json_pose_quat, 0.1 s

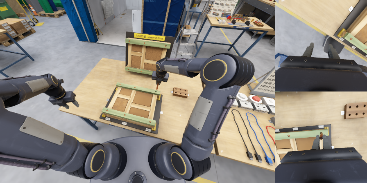R 558 -164 215, 24 -7 -97, -26 -97 0, 11. L 341 422 232, 0 0 -100, 20 -98 0, 51. Base. Head 0 53. Camera 47 2 773, 61 0 -80, 0 -100 0
{"right": {"position": [0.558, -0.164, 0.215], "rotation": [0.019, 0.984, -0.129, 0.124], "gripper": 0.011}, "left": {"position": [0.341, 0.422, 0.232], "rotation": [0.001, 0.995, 0.101, -0.001], "gripper": 0.051}, "base": [0.000, 0.000, 0.000], "head": [0.000, 0.918]}

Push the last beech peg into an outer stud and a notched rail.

{"right": {"position": [0.557, -0.163, 0.198], "rotation": [0.017, 0.984, -0.129, 0.124], "gripper": 0.006}}
